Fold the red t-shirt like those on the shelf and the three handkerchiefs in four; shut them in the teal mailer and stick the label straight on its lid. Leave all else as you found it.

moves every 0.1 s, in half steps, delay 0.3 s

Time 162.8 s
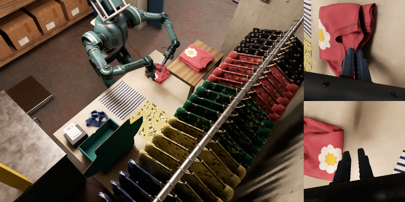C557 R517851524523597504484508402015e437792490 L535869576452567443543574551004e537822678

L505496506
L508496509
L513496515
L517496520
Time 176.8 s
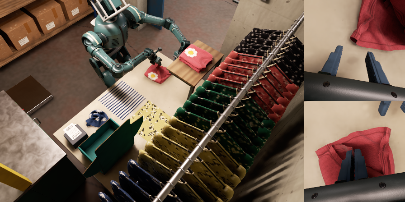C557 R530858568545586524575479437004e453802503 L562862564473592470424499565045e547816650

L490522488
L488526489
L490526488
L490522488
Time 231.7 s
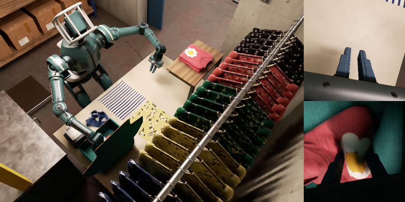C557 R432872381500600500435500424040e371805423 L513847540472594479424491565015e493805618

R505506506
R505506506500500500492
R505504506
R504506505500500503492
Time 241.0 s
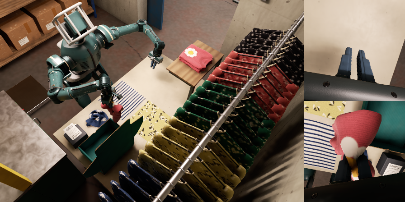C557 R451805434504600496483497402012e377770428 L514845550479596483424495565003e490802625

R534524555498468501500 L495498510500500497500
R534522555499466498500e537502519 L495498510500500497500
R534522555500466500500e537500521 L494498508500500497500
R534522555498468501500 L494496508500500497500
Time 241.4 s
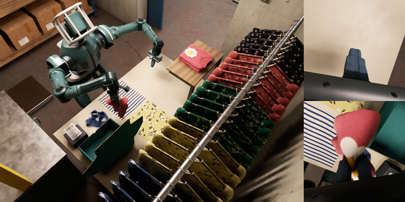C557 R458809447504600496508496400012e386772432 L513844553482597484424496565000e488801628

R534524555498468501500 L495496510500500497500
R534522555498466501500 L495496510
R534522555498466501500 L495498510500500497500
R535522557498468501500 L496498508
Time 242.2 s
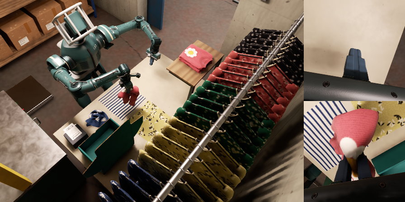C557 R474819471504600496555495417012e404776444 L510843556486598484424499565000e485799632

R555524553495472497500e548510559 L492500509503500497500
R554524548496474495500e545512559 L491500508503500497500
R533516530497484497500
hold
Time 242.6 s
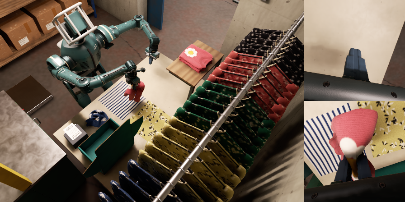C557 R484825483505600495572492431012e413778455 L509842558488598486424500565000e484798634

hold
hold
hold
hold
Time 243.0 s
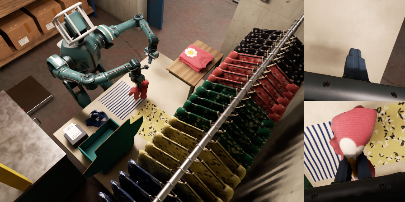C557 R488827486507600494576491436012e416779460 L508842559489598486424500565000e483798634

hold
L497500500
hold
hold
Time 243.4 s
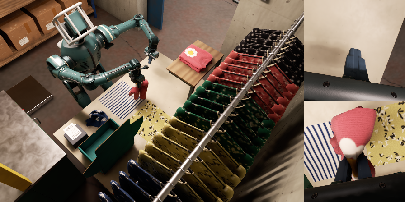C557 R488827487507600494576491436012e416779460 L508842559489598486424500565000e483798634

hold
hold
B500503500
B500509500
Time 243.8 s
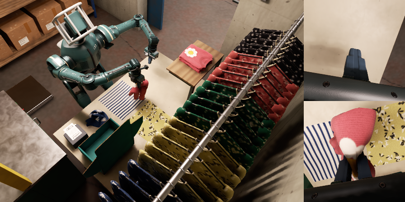C557 R488827487507600494576491436012e416779460 L508842559489598486424500565000e483798634

B500515500
R503500503 B500520499
B500525499
B500529499
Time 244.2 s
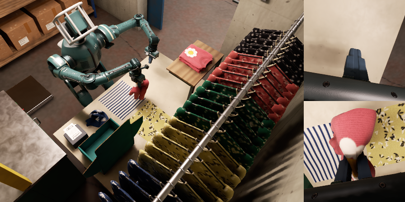C557 R491827489507600494576491436012e419779462 L510842561489598486424500565000e485798637

B500532500
B500534499
B500535499
B499535499
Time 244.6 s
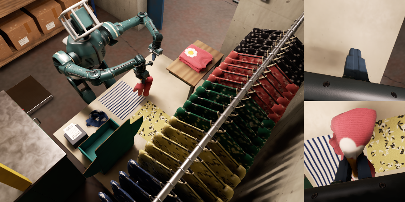C557 R499827498507600494576491436012e426779472 L518842571489598486424500565000e493798646

B499534500
L500500500 B500532499
B500529499
B500525499
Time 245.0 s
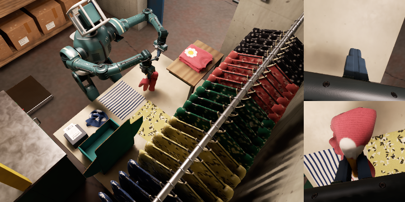C557 R508827510507600494576491435012e436779484 L528842582488598486424500565000e503798658

B500521500
B500516500
B500510500
B500505500
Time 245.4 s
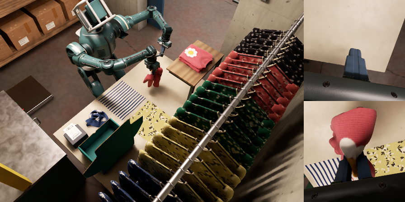C557 R516827519507600494576491435012e443779492 L536842591488598486424500565000e511798666

hold
hold
hold
hold
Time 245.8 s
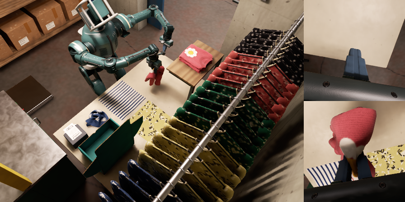C557 R518827521507600494576491435012e445779494 L537842593488598486424500565000e513798669

hold
hold
hold
hold
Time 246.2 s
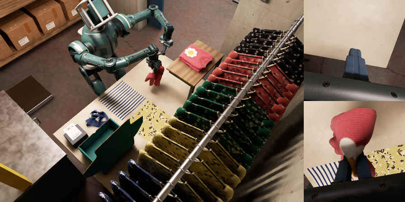C557 R517827521507600494576491435012e445779494 L537842593488598486424500565000e513798668

hold
hold
hold
hold
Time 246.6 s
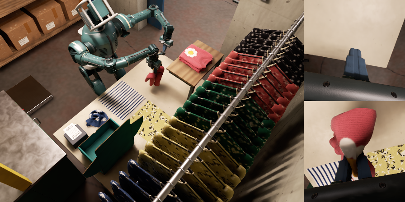C557 R517827521507600494576491435012e445779494 L537842593488598486424500565000e513798669

hold
hold
hold
hold
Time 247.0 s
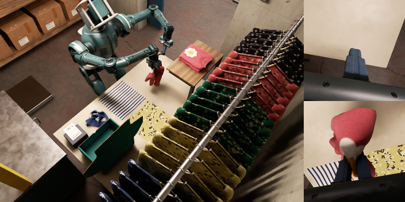C557 R517827521507600494576491435012e445779494 L537842593488598486424500565000e513798669

hold
hold
hold
hold
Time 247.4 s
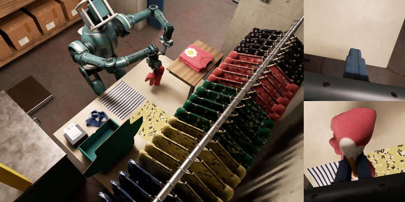C557 R517827521507600494576491435012e445779494 L537842593488598486424500565000e513798669

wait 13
R502502499
R514514488501500502500
R527528479503500503500
R534534476504498505500
R533534477503498503500
R521530485
R506528495499500498500
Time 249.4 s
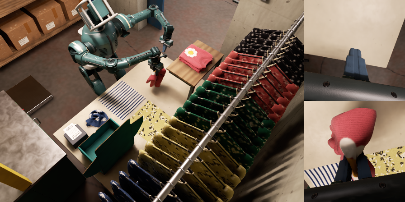C557 R522832517505600496576494435012e448783498 L537842593488598486424500565000e513798669

R497524503497500497500
R490522506496500495500
R482518513495500494500
R477514520495498494500
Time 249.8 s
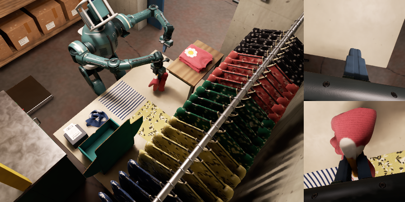C557 R525838515505600495576493435012e449786499 L537842593488598486424500565000e513798669

R474514522495498494500e486496475
R474514522493500492500e485494476
R473512521493500492500e489496481
R473512521493500492500e487494482
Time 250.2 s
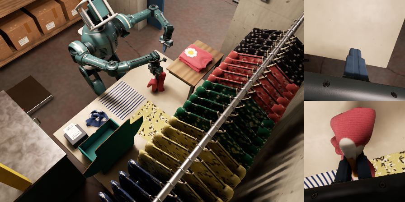C557 R520842519510599491576487436012e446787493 L537842593488598486424500565000e513798669

R473516523493500492500
R474520522493500492500
R473522523493500492500
R473522523493498492500
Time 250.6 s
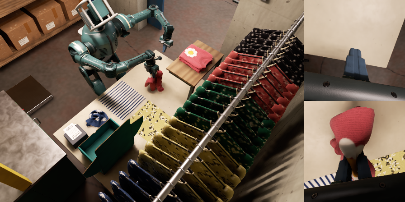C557 R514845524516598486574479436012e444786489 L537842593488598486424500565000e513798669

R474520522492498491500
R474522522492500491500
R474522522492500491500
R474522522492500491500
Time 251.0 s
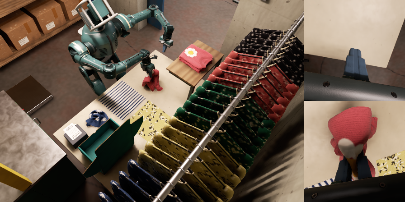C557 R508850529522596481573471438011e443786488 L537842593488598486424500565000e513798669

R474524522492500491500
R476526521492500491500
R476526521492500491500e509500513
R476526521492500491500
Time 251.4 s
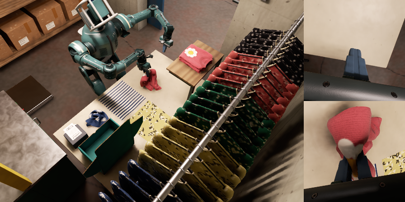C557 R502855534529593476571462440011e443787489 L537842593488598486424500565000e513798669

R476524521492500491500
R476526521493500492500
R474526522493500492500
R473526521493500492500
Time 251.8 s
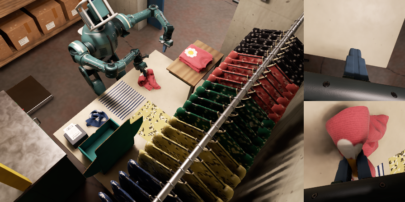C557 R497861539535589470568454442011e445788492 L537842593488598486424500565000e513797669

R474526522493500492500
R477524520493500492500
R486516512
hold
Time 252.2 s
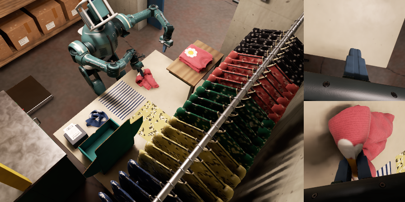C557 R491866543540585466565448445011e448791496 L537842593488598486424500565000e513797669

R500500500
hold
hold
hold
hold
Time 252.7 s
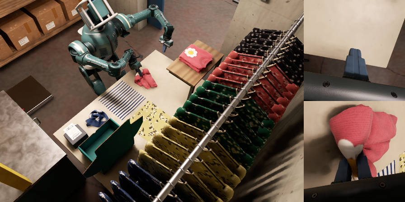C557 R489868545541584465564446445011e449793498 L537842593488598486424500565000e513797669

R501500502
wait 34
R495506504
R491512508498500501515
R491508508
R494502505499500498514
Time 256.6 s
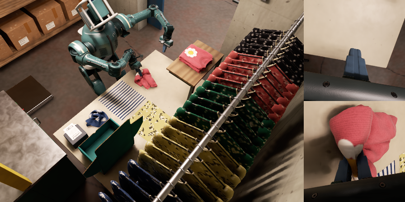C557 R490868545541584465564446445011e449793498 L537842593488598486424500565000e513797669

R495498504
R495494504
R491484508
R484474512501500502500
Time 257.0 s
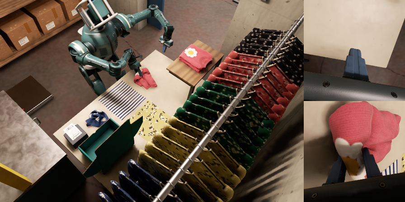C557 R488870547542584464564445446034e450794499 L537842593488598486424500565000e513797669

R479460515508500509500e495476491
R479450515514500517500
R478442505520500523500
R477440488521500524486
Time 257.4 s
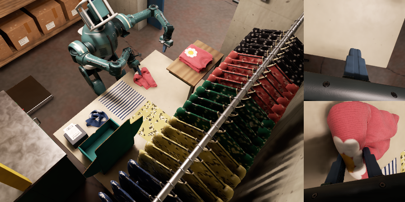C557 R485865549540585465565447445034e449791499 L537842593488598486424500565000e513797669

R472454458518498518500
R467470431519498513500
R465478419519498510500
R465480419518498511480
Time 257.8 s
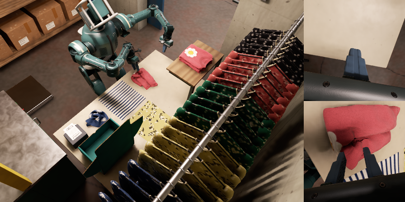C557 R480853548526594479572466439027e442787487 L537842593488598486424500565000e513797669

R465482419518498511500
R465484417516498510500
R465488414512498508500e403504446
R464492415511500506500e405504457
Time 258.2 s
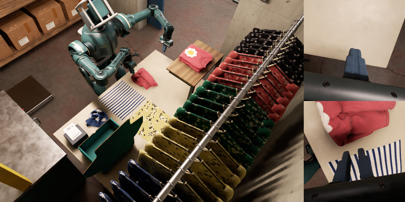C557 R472848531518598493575481436007e423788468 L537842593488598486424500565000e513797669

R464492415510500505500e405504466
R464494415508500506500
R464494415509500508500
R466494421508500506500
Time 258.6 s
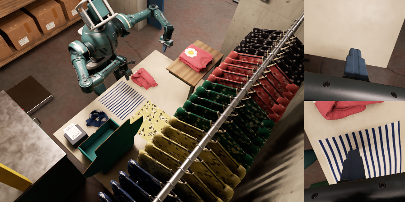C557 R464845513513599503576492435000e401789457 L537842593488598486424500565000e513797669

R479496452505500503500
R494498484
hold
hold
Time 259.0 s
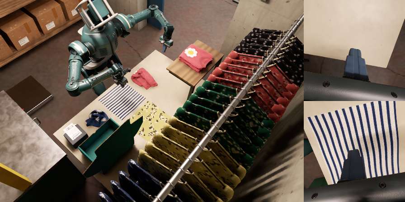C557 R457844495509599510576499435000e385791454 L537842593489598486424500565000e513798669

R521512521506500495500 L485506471502500499540
R544524542512500490500 L470512441505500496540
R552530548514500488500 L467516428505500496540
R549528548515500487500e534522505 L466514429505500496537
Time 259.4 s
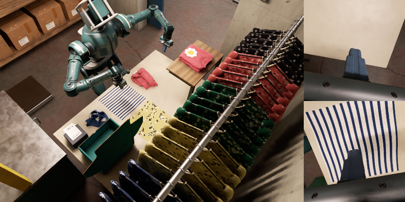C557 R457844495510599511576500435000e386792454 L537842592489598487424500565000e514799667

R549528548515500487500e531520505 L465512432505500496500
R549528548515500487500 L467514431505498496500
R546526547515500487500 L467516431503498497500
R543524547515500487500 L464516431503500497500
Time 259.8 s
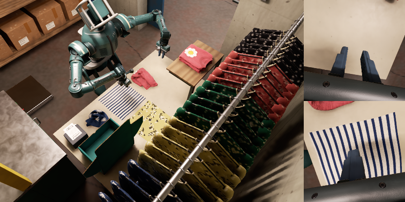C557 R468850506518596522576500435000e395797456 L529846577491599490424500565035e522804654

R541524544515500487500 L465514432505500496500
R538524544515500487500 L465516432505500496500e517512422
R538524544514500488500 L465516432503500497500
R535524541514500488500 L466516437502500496500
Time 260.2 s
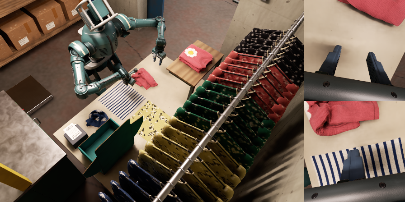C557 R478856516527591532576500435000e401804458 L522849562494600494424499565050e528809637

R522514526 L480510462
L494502487
L500500500
hold
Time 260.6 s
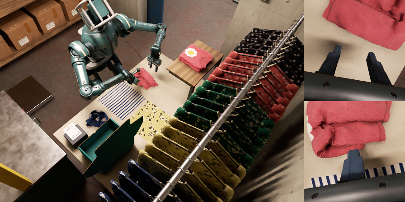C557 R486862525534585541576500435000e405810460 L514853548497600496424500565050e530811622

hold
hold
L501500502
hold
L501500502
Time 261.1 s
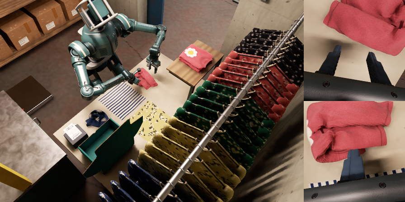C557 R486862525535584541576500435000e405810460 L514853547497600496424500565050e530811622

hold
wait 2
L503502492498516501490
L505504485498532504500
L506506482497538505500
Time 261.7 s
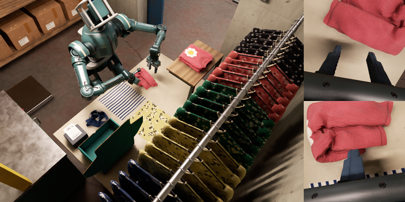C557 R486861525535584541576500435000e405810460 L514853547497600496424500565050e530811623

L506506482495538504500
L507506483495536504500
L508506482495536504500
L507506481495536504500
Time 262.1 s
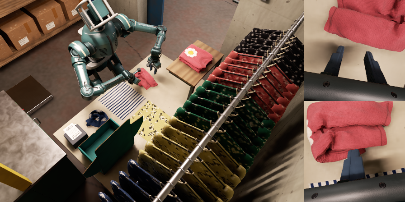C557 R486862525535584541576500435000e405810460 L516854544493600495440500580040e530812620

L506506482495536504500
L507506483497536503500
L507506483497536503500
L505506485495538504500
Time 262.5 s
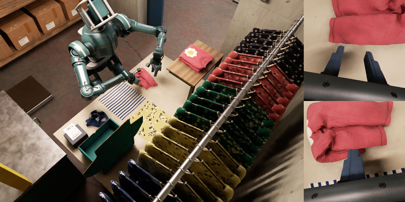C557 R486861525535584541576500435000e405810460 L517855540488599494465501594040e529813617

L505508485495536507500
L504512486495536507500
L502512487495536507500
L502512487495536507500
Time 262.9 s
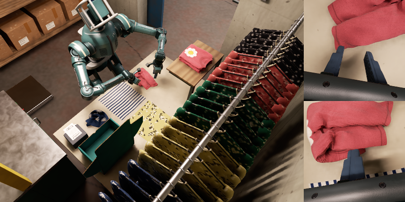C557 R486861525535584541576500435000e405810460 L518856537484599495492503600040e529814613

L503512485495536507500
L502512487495536507500e499496480
L502512487494536505500
L504512486494536505500
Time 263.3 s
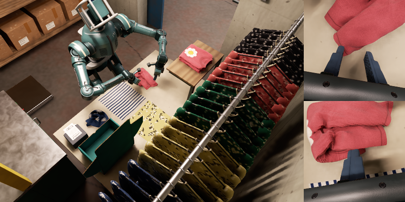C557 R486861525535584541576500435000e405810460 L519859534477597497519507598040e528815609

L502514487495536507500
L502512487495536507500
L502512490495534507500
L502508493498520504500
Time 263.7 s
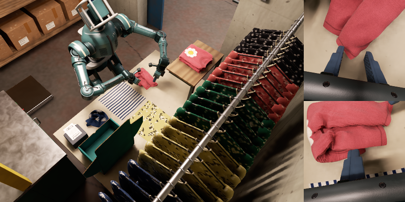C557 R486861525535584541576500435000e405810460 L520862531472596500545513588040e528815605

L500502497
hold
L500498500499500498500
hold
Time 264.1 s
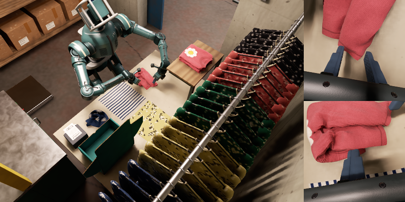C557 R486862525535584541576500435000e405810460 L520864529469595504560517578040e527816601

hold
R500504503499500496500 L497498500504484499460
R499506508495500491500 L493496501506468498500
R498506510492500491500 L493494501507462496500
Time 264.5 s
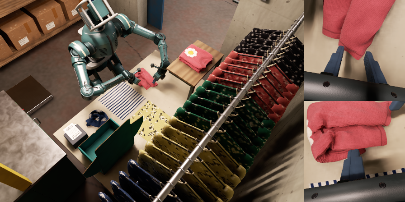C557 R486861525535584541576500435000e405810460 L520864529469595503561517578040e527816602

R499506508493500492500 L493494501507462496500
R501508510493500492500e503498500 L493494501509462498500
R501506510493500492500e503498500 L493494501509462498500
R499504508495500491500e501502502 L493494501507464496500
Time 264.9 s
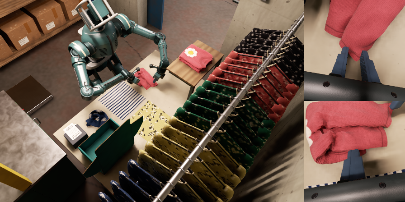C557 R486863527539584538576493435000e405811460 L519863529471596501542512590015e527816603

R499506508495502491500 L493494501507464496500
R499506508492502491500 L493492501507462496500
R499506508493500492500 L493494501507462496500
R501508507496500495500 L489498499509462498500
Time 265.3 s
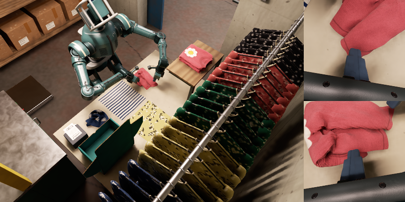C557 R486864529544583534575486436000e406812460 L517861529473596499515505599000e527816605

R501510504497500497500 L486504493510462499500
R501512504 L484506490508464501500e499498490
R503512503 L481508490510464502500
R503512503 L482508489510462502500
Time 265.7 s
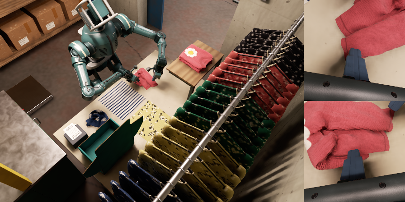C557 R486866531549582530574480436000e406813461 L515860529476597498486499599000e527816605

R503512503 L482510489510462499500
R503512503 L482510489510464499500
R503512503 L481508490508464501500
R501512502 L481508490508462501500
